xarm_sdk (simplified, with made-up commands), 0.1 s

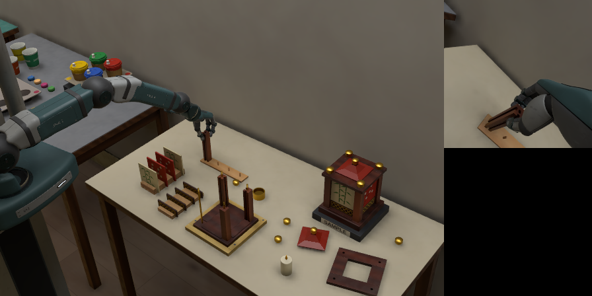R 207 746 127, 5 0 -100, 15 99 0, 20, tips 15 30 124, 24 65 125, 7 65 125. Base. Camera 1317 -664 1361, -48 65 -59, 83 55 -7
arm.set_servo_cartesian([207.5, 745.5, 126.8, 179.8, 2.6, 171.3])
arm.set_gripper_position(175)
arm.move_thumb(15.3, 30.0, 124.3)
arm.move_index(24.1, 64.5, 125.3)
arm.move_middle(6.8, 65.2, 125.2)
base.move(0.0, 0.0, 0.0)

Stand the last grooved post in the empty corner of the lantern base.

arm.set_servo_cartesian([207.4, 744.4, 145.5, 179.8, 2.6, 171.3])
arm.set_gripper_position(142)
arm.move_thumb(15.4, 32.6, 123.8)
arm.move_index(23.9, 63.5, 124.8)
arm.move_middle(6.7, 64.2, 125.0)
